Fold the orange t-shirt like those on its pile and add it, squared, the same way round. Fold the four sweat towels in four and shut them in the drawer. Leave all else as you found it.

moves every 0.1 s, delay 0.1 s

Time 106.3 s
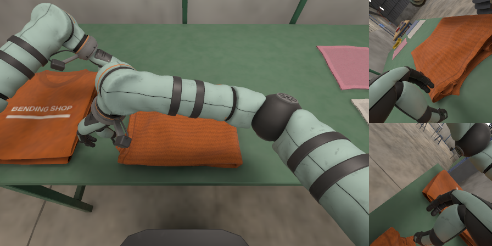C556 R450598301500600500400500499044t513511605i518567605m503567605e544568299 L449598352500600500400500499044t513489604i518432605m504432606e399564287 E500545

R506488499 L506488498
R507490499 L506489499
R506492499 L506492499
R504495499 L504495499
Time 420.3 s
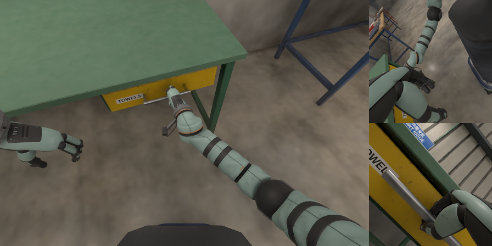C559 R485632362475568569477426564000t512529603i517540602m504544603e554611265 L436587280481598492410479462042t513488605i518433605m503433605e367536230 E500545

R502494496t501482501m500519502
R502497495t500484500i500516501m500514501
R503499496t500492500m500507500
R502499497t500498500
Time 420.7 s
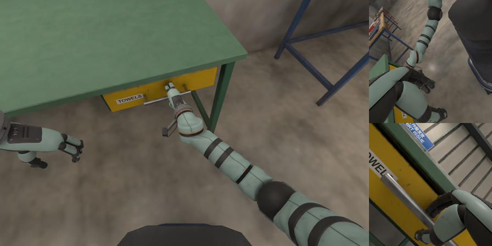C559 R485631361475568569476427564040t513511604i518565605m504564605e555611264 L436587280481598492410479462042t513488605i518433605m503433605e367536231 E500545

R502499497t500502500
R502498497t500502500
hold
hold
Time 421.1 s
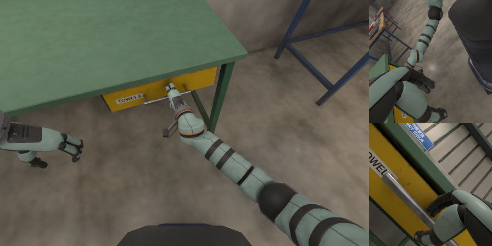C559 R486632360475568569476427564040t513513604i517565605m504566605e556612264 L436587280481598492410479462042t513488605i518433605m503433605e367536231 E500545

hold
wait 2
R502494495t500496500i500504500m500504500
R504489490
R506485486499501500500i500504500
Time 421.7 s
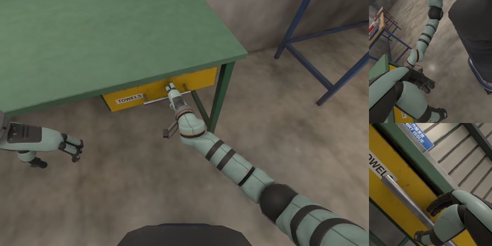C559 R486630358475568569476427564045t513511604i518568605m504568605e557613262 L436587280481598492410479462042t513488605i518433605m503433605e367536231 E500545

R507482484
R507478483498500499500
R507474482496500498500
R508473480495500498500e515499501
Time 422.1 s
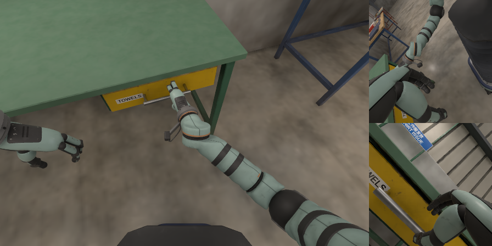C559 R489621351476571566476430567048t513509604i518570605m504569605e563614260 L436587280481598492410479462042t513488605i518433605m503433605e367536231 E500545

R509474479495500498500e515499501
R512475480494499498500
R516477481493499498500
R519479482493500497500
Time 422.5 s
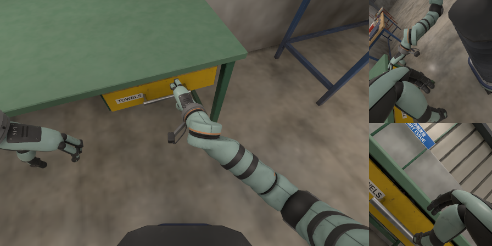C559 R495611341478578559473438573048t513509604i518570605m504569605e570613259 L436587280481598492410479462042t513488605i518433605m503433605e367536231 E500545

R522480483493500497500
R524482484493500498500
R526484485493500498500
R528486487493500497500e516496500
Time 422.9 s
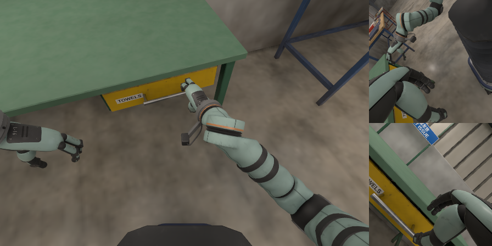C559 R505604334481585550470447579048t513509604i518570605m504569605e575613258 L436587280481598492410479462042t513488605i518433605m503433605e367536231 E500545

R529488488493500497500
R526491490494500498500
R523493492496501499500
R519494493497501499500
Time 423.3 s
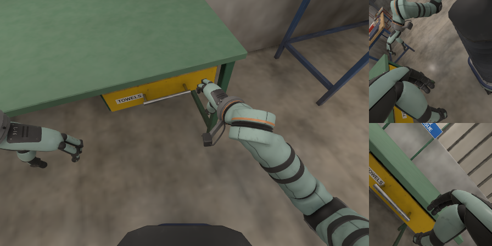C559 R516600329484589542468455583048t513509604i518570605m504569605e582612257 L436587280481598492410479462042t513488605i518433605m503433605e366536231 E500545

R515496495497500499500
R509497497
hold
hold
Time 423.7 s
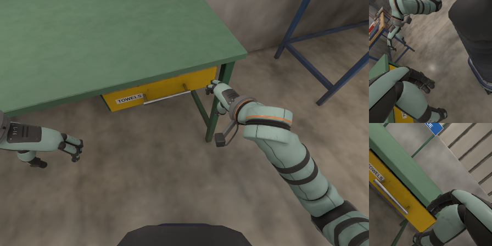C559 R520599328485591540467457584048t513509604i518570605m504569605e584612256 L436587280481598492410479462042t513488605i518433605m503433605e366536231 E500545

hold
E507496
E528484
E560467
E593448
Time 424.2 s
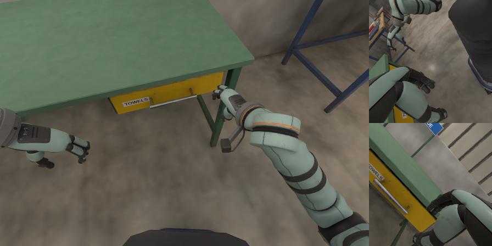C555 R530600324489590541476457587048t513509604i518570605m504569605e587613246 L442588286480598494406479471042t513488605i518433605m503433605e367537244 E506541

E620433
E636423
R500499499 E640421
E630426
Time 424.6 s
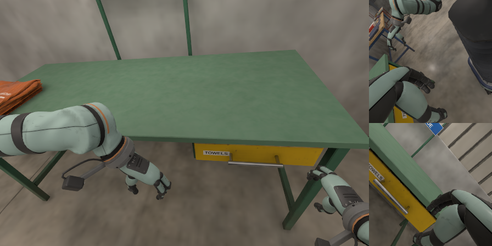C534 R575608291512590541525457587048t513509604i518570605m504569605e582620195 L479596304480598505405479524042t513488605i518433605m503433605e394545307 E538524

E609438
E577456
hold
hold
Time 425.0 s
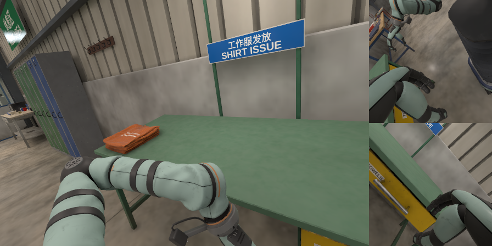C517 R593615256527590533557457570048t513509604i518570605m504569605e562627165 L510602305484598512422479559042t513488605i518433605m503433605e432552341 E561511

hold
hold
hold
hold
